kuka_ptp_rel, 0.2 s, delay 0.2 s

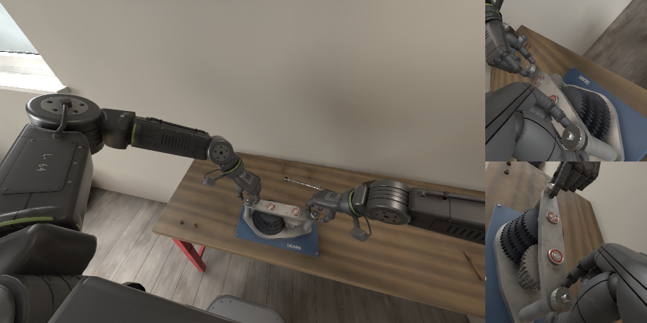R joints 104 60 -125 128 69 -33 19, 413 -141 947, -1 -2 -100, 54 84 -2, 18, tips 12 18 105, 13 61 106, 6 37 56, -9 35 49, -18 34 44. L joints 100 42 -119 112 117 -37 -48, 416 68 947, 0 2 -100, 14 99 2, 19, tips 14 -17 105, 13 -60 106, 6 -37 55, -9 -34 49, -18 -35 44. Torso joints 756. Base. Camera 132 19 1427, 67 16 -72, 23 -97 0

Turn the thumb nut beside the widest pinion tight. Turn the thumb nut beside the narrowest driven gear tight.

R: PTP_REL {A1 -4.35, A2 -2.65, A3 5.94, A4 -6.26, A5 13.31, A6 -10.26, A7 -24.50}
R: SET_index({index_x 0.1, index_y -0.2, index_z 0.9})
R: SET_middle({middle_x 0.8, middle_y -0.6, middle_z 1.7})
R: SET_little({little_x 0.9, little_y -0.4, little_z 1.3})
L: PTP_REL {A1 -5.41, A2 3.41, A3 6.34, A4 5.52, A5 -28.04, A6 -9.52, A7 36.71}
L: GRIP(18.0)
L: SET_index({index_x 0.0, index_y 1.6, index_z 0.0})
L: SET_middle({middle_x 0.3, middle_y -0.2, middle_z -0.3})
L: SET_ring({ring_x 0.1, ring_y 0.1, ring_z 1.0})
